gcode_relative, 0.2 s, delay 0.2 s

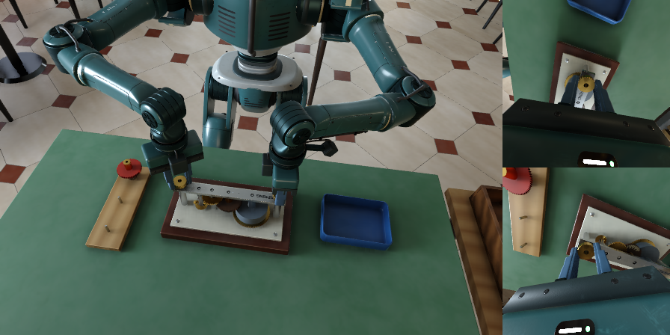R 494 -111 974, 0 0 -100, -54 84 0, 28. L 495 113 974, 0 0 -100, 100 8 0, 28. Base. Camera 924 87 1586, -62 -6 -78, -13 99 3

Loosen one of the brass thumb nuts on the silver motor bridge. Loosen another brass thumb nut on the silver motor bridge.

T1 G91 G1 X0.0 Y0.0 Z0.0 A0.0 B0.0 C-18.3 S39.1
T2 G91 G1 X0.0 Y0.0 Z0.0 A0.0 B0.0 C-18.7 S39.5
